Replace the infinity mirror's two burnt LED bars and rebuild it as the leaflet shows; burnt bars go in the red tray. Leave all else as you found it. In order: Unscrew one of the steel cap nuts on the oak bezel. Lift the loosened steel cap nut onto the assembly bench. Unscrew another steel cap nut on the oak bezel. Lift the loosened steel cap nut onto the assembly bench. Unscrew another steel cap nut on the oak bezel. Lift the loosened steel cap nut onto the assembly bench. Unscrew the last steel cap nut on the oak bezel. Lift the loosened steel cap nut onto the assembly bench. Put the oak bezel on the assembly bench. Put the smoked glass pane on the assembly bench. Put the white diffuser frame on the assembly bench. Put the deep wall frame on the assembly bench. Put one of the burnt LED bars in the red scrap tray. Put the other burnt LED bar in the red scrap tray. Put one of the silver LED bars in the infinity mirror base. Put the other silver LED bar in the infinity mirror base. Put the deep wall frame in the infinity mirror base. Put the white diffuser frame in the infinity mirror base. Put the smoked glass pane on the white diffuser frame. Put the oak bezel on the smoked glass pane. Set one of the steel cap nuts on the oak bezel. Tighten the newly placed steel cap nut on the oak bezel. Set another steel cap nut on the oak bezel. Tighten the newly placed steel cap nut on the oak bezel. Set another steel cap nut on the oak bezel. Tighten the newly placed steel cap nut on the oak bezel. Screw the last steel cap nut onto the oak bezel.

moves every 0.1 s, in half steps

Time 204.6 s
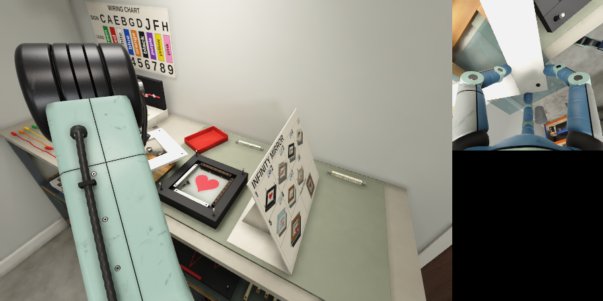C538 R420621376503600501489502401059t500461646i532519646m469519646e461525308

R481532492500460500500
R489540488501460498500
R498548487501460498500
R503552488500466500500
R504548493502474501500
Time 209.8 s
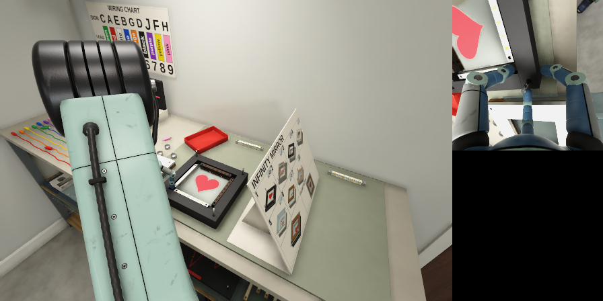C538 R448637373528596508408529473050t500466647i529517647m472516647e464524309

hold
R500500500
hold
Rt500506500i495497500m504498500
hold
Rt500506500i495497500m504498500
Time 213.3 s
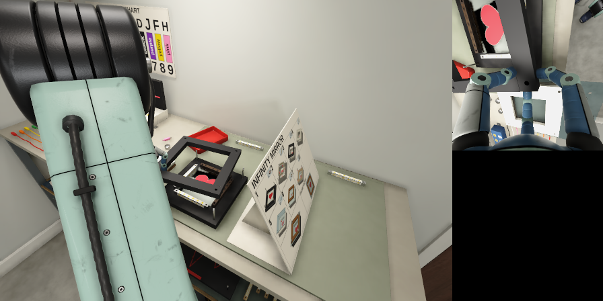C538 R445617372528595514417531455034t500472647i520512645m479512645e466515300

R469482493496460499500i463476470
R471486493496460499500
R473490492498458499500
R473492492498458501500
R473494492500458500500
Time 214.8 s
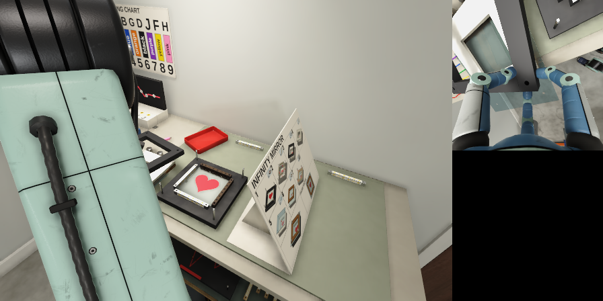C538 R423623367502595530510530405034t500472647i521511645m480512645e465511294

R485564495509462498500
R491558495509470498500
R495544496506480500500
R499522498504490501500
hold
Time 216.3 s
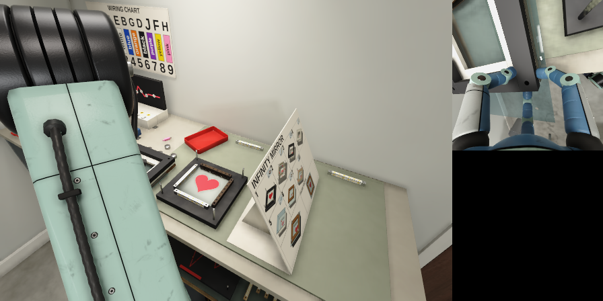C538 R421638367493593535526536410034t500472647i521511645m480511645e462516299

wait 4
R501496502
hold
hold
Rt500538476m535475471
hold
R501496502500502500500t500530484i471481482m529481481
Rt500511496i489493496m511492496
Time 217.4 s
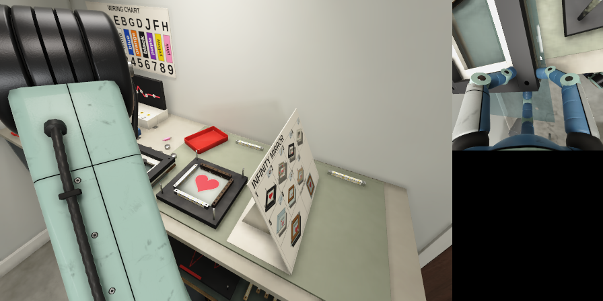C538 R421638367493594534526535410034t500472647i521511645m479511645e462516299

Rt500499500i501500500m499500500
Rt500497500i502501500m498501500
R500496500t500496500i504502500m496502500
Rt500496499i506504500m494504500
Ri506504500m494504500
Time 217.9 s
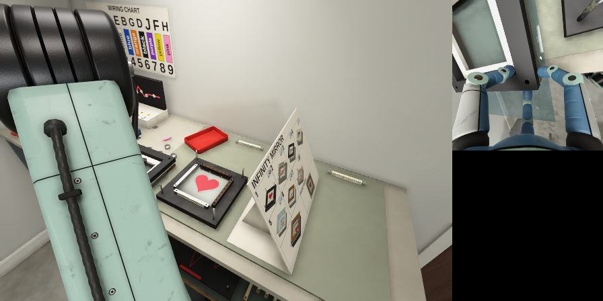C538 R421637367493593535526536410045t500466647i525514646m475514646e462516299

Rt500500499i504503501m496503501
Rt500501500m498501501
R501502498
hold
hold
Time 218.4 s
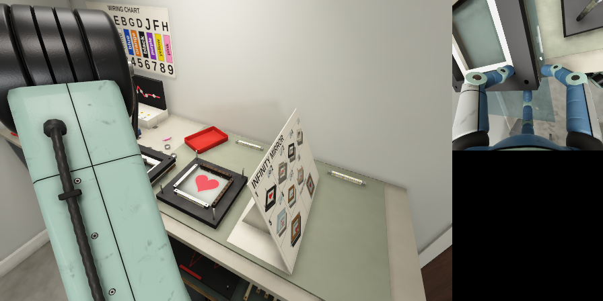C538 R421638367493593535526536410052t500466646i530517647m471517647e462516299

R500502500
hold
hold
R500480500t500512500i490494500m510494500
R500458500499504502500
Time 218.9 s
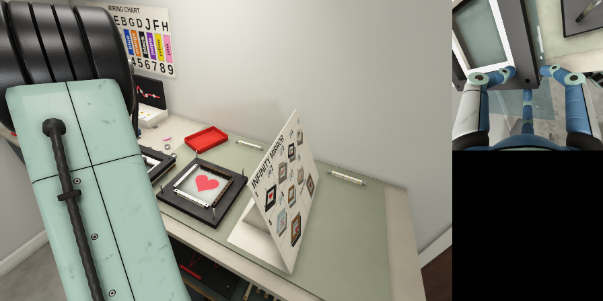C538 R421635367493593535525536410041t500472647i525514647m475514647e463516298

R510440501496520507500t500504499i494497498m506497498
R524432503492536512500t500514494i480489490m520489490
R552438507487554517500t500525487i469482480m531482480
R581452509484568518500t500528485i468482477m531482477
R595468511484576518500t500493504i508505506m492505506
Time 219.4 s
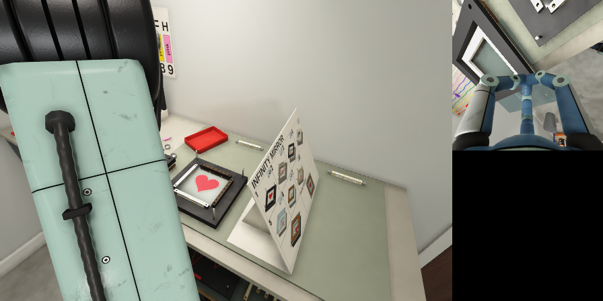C538 R435620368494596529477527406000t500491639i506501638m495502638e472508292

R599478510484576518500t500487507i513510509m486510509
R601486511485576516500t500487506i514510508m486509508
R601490511483576514500
R601492511484578512500t500498501i503502501m497502501
R603492512485578510500
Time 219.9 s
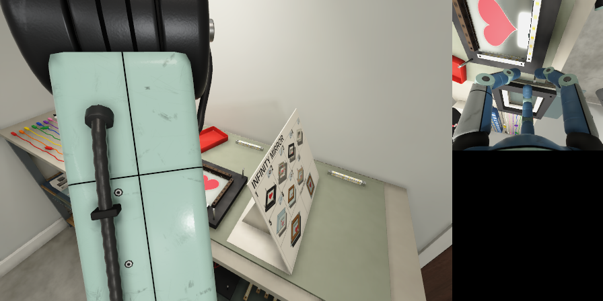C538 R462617371496598517417506444028t500478647i519511646m481511646e482506291

R603496510485578508500
R603498510486580506500
R601504511486578504500
R599510510487576502500
R591524508489574501500
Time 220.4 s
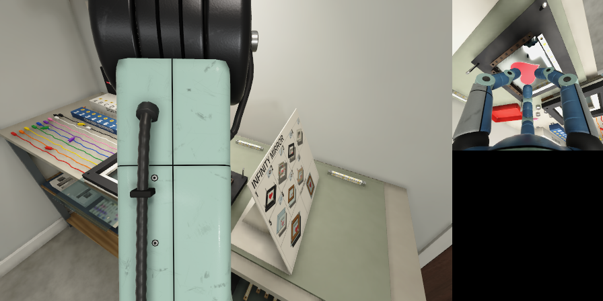C538 R490618373498600505401497515028t500478647i519511646m481511646e490508296

R577538508490570499500
R546544505492552498500
R520542502494532498500
R506524500499514498500
hold
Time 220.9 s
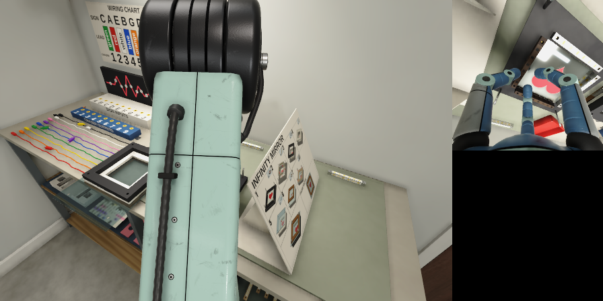C538 R499627374500600500412500548028t500478647i519511646m481511646e494514304

R498500499
hold
hold
hold
R499512502
R499524502499500502500
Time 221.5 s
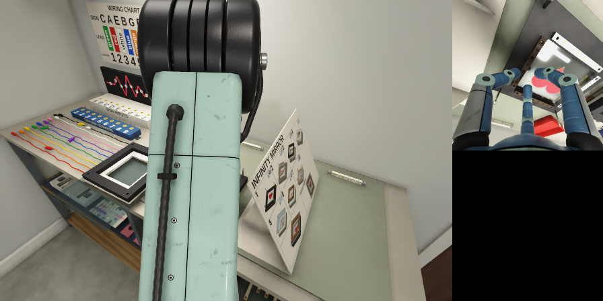C538 R499628374500600500412500548028t500478647i519511646m481511646e494514304

R499534502
R500538500
R498536499
R498530499
R501518498
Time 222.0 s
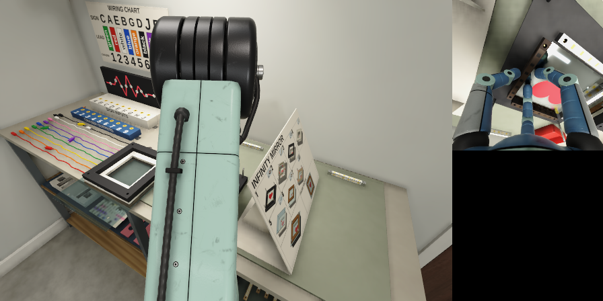C538 R498637374500600500412500548028t500478647i519511646m481511646e494518309

hold
hold
R500502500
Rt500506500i497497500m503498500
hold
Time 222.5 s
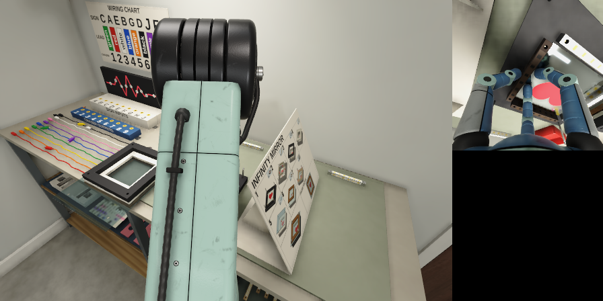C538 R498637374499600500412499548024t500481647i518510646m482510646e495518309

Rt500506500i496498500m504498500
Rt500500499i496498500m504498500
Ri496498500m504498500
Ri496498500m504498500
Ri496498500m504498500
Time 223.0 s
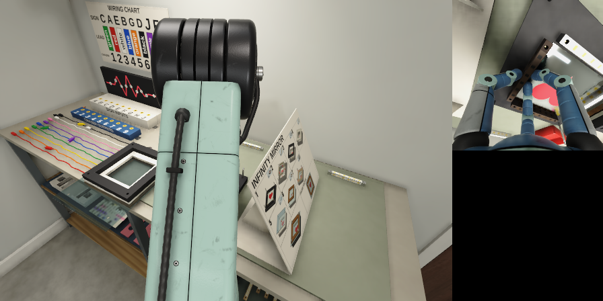C538 R498637374499600500412499548016t500481646i513508646m487508646e495518309

Ri496498500m504498500
Ri496498500m504498500
Ri496497500m504497500
Ri496497500m499500500
Rt500501500i496497500
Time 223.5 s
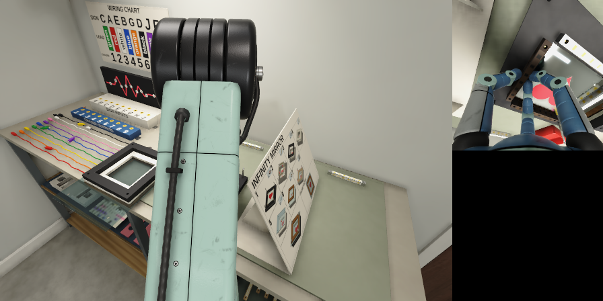C538 R498637374499600500412499548012t500480647i509506647m490506647e494518309

Ri495497500
Ri498498499m501499500
Rt500507497i492495495m509495496
Rt500513494i485490489m516491491
R502500501t500517492i481488486m519489487
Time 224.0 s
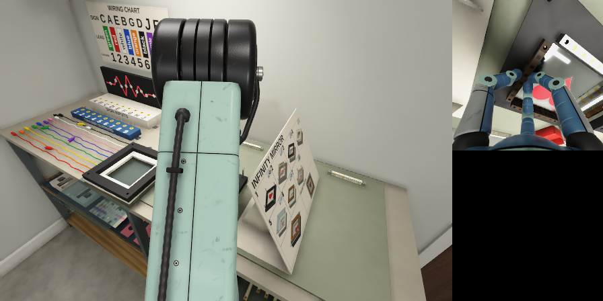C538 R498638374499600500412499548006t500481646i505504646m493505645e494519309

R502490501
R500480500
R499472502
R499472502
R500482500
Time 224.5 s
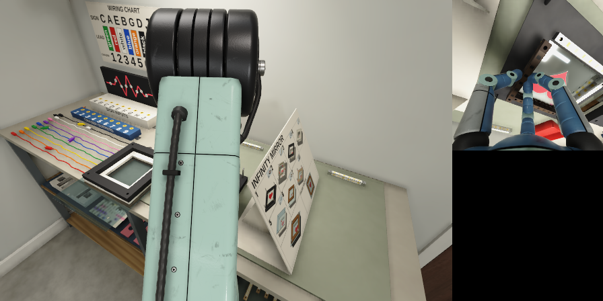C538 R498632374500600500412499548006t500482646i505504646m494504645e494516307

hold
hold
hold
R500484500
R500468500
R500460500
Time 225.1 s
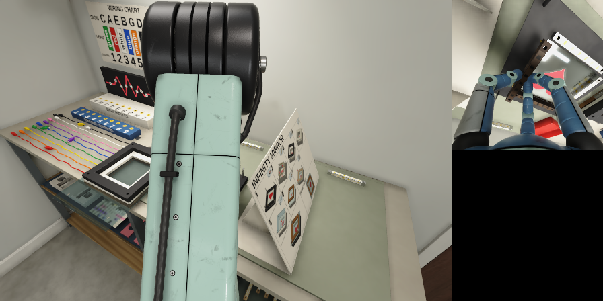C538 R498628374499600500412499548006t500482646i505504646m494504645e494515305

R502466501
R502478501
hold
hold
hold
B501501500
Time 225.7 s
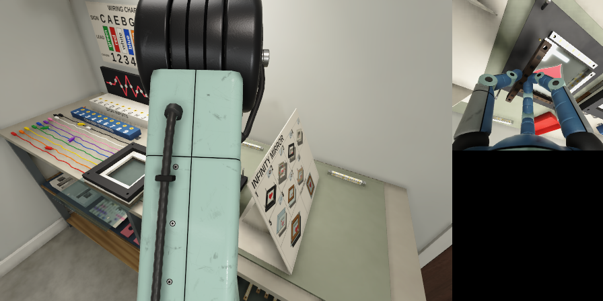C538 R498623374499600500412499548006t500482646i505504646m494504645e494513303

B503505500
B506510500
B509516500
B513521500
B515525500
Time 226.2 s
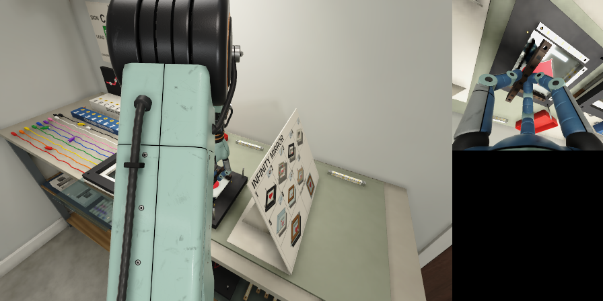C538 R491623378499600500412499548006t500482646i505504646m494504645e488513306

Ri484488487 B518529500
B519532500
B521534500
B522536501
B522536501
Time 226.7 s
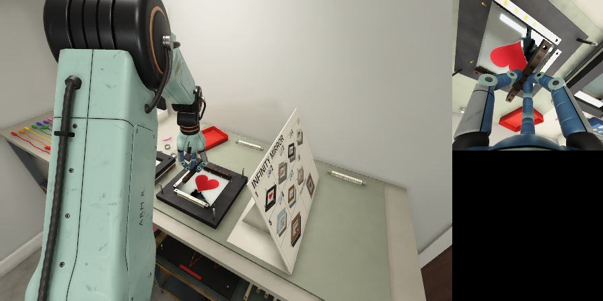C538 R471623388499600500412499548005t500482646i505504645m494504645e469513316

B522536500
R498500499 B521535500
B520534500
B519531500
B517527500
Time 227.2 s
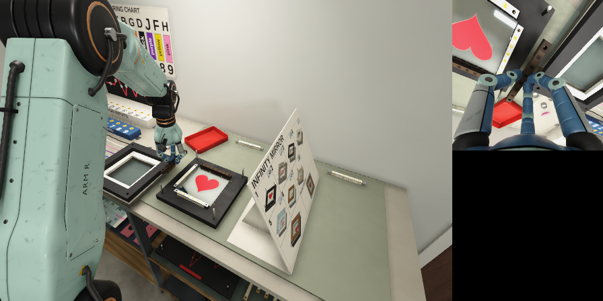C538 R452623398500600500412500548005t500482646i505504645m494504645e450513326

B514523500
B511519500
B509515500
B506509500
hold
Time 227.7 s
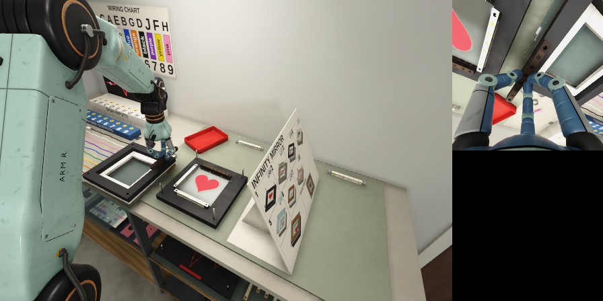C538 R443623403500600500412500548005t500482646i505504645m494504645e440513331

hold
hold
hold
hold
hold
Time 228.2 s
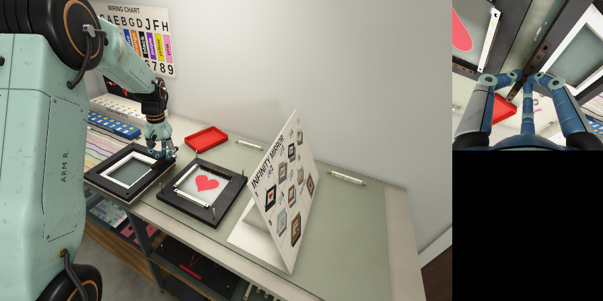C538 R444623403499600500412499548005t500482646i505504645m494504645e440513331

hold
R508498515501502502500
R519496535505506504500
R531496557508510507500
R539494572510512509500
